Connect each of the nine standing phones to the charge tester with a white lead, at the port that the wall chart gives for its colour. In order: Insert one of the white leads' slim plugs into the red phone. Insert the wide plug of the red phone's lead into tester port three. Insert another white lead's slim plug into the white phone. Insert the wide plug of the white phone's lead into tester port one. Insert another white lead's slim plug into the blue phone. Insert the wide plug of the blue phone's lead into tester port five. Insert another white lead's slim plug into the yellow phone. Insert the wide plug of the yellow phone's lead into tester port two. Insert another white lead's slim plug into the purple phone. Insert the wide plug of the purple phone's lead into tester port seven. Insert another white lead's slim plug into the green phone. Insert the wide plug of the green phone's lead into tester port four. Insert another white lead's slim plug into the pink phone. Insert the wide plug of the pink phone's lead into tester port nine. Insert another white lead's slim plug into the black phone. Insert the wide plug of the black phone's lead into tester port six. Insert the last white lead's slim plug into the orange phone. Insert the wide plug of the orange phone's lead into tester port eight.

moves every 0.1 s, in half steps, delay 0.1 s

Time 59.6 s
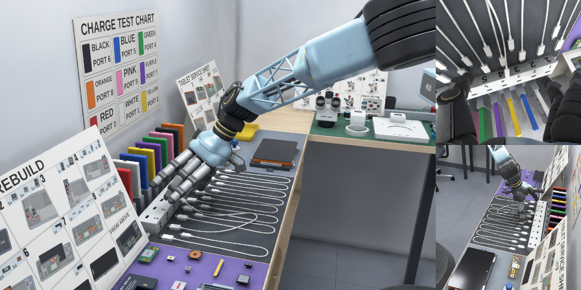C521 R481629499448585497457471414141t500416676i530625657m500581679r470625657e575517416

R502500503497500502500t500507500m500490500
Rt500506500m500489500
Rt500506500m500489500
R503500501499498503500t500507500m500488500
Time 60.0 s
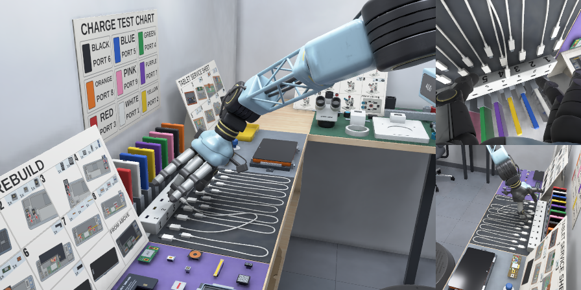C521 R482629499447585496458469415119t500426676i530625657m500568678r470625657e574517416

Rt500508500m500489500
R504500502498500501500t500508499m500488500
R502498503497500502500t500509500m500488500
Rt500509500m500488500
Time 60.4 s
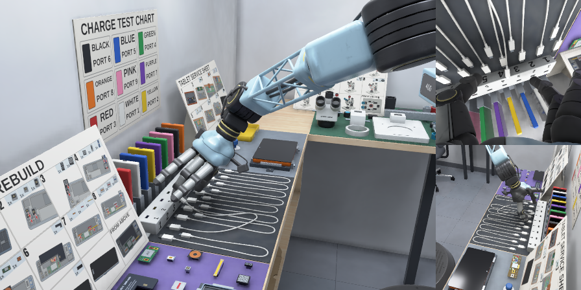C521 R482629499446584495459468415098t500434676i530625657m500555678r470625657e574517416

R502500503499498503500t500509500m500488500
R503500501499498503500t500509500m500488500
R503500501t500509500m500488500
R501500502498500501500t500509500m500488500
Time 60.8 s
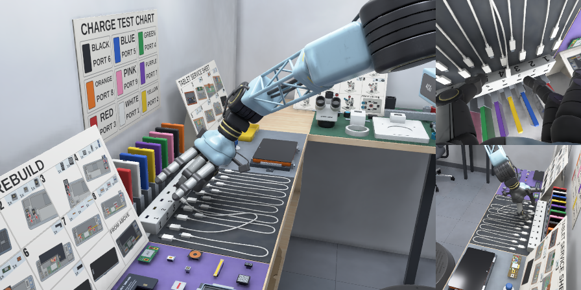C521 R482629500444583493460466415074t500443676i530625657m500541678r470625657e574518417

R501500502497500502500t500510500m500488500
R502500503t500511500m500488500
R504500502499498503500t500512500m500489500
R503500501499498503500t500512500m500495500
